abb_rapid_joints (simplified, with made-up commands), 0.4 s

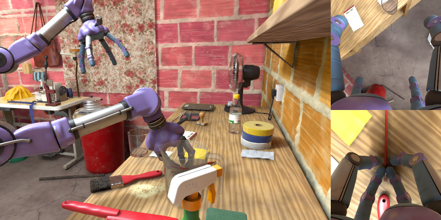R joints 42 14 58 160 91 -64, 808 -439 23, 41 -12 -90, -81 -51 -30, 19, tips 0 -27 179, 27 0 178, 0 12 180, -12 -1 180. L joints 73 -19 57 75 -157 131, 747 -14 376, 17 -26 -95, -75 -66 4, 195, tips 0 110 179, 110 0 179, 0 -110 179, -110 0 179. Camera 318 -982 419, 60 76 -25, 78 -63 -2
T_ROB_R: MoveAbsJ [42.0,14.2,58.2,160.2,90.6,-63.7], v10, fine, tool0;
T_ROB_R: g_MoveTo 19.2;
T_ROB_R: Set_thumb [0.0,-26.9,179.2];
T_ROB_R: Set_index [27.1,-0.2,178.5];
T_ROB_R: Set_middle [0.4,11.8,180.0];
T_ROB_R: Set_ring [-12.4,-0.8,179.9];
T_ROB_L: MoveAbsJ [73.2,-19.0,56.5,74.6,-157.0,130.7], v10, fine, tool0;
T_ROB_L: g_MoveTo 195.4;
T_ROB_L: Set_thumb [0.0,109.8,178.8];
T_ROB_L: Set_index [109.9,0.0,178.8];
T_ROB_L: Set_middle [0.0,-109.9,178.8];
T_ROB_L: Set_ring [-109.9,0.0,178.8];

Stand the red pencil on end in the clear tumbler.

T_ROB_R: MoveAbsJ [42.3,14.3,58.6,160.0,91.7,-63.9], v20, fine, tool0;
T_ROB_R: g_MoveTo 4.2;
T_ROB_R: Set_thumb [0.0,-27.1,179.2];
T_ROB_R: Set_index [26.9,-0.2,178.5];
T_ROB_R: Set_middle [-5.4,7.5,177.9];
T_ROB_R: Set_ring [-8.3,5.2,177.9];
